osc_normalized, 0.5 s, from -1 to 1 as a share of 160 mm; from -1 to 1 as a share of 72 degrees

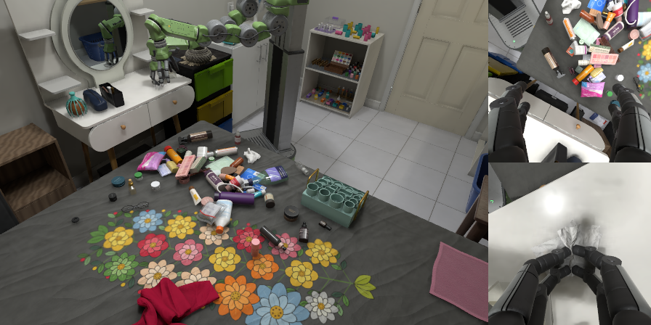R 682 -215 266, 1 1 -100, 99 16 1, 0, tips 18 -3 146, 18 11 146, -18 10 146, -18 -5 147. L 676 197 482, -15 9 -98, 50 86 0, 126, tips 18 74 147, 18 -74 147, -18 -74 147, -18 74 147. Base. Camera 938 1809 1163, -32 -72 -62, -93 38 3

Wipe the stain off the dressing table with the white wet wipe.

[-0.368, -0.078, 0.000, 0.000, 0.000, 0.000, 1.00, 0.000, 0.000, 0.000, 0.000, 0.000, 0.000, 0.000, 0.000, 0.000, 0.000, 0.000, 0.000, 0.000, 0.000, 0.000, 0.000, 0.000, 0.000, -1.00, 0.000, 0.000, 0.000, 0.000, 0.000, 0.000, 0.000, 0.000, 0.000, 0.000, 0.000, 0.000, 0.000, 0.000, 0.000]
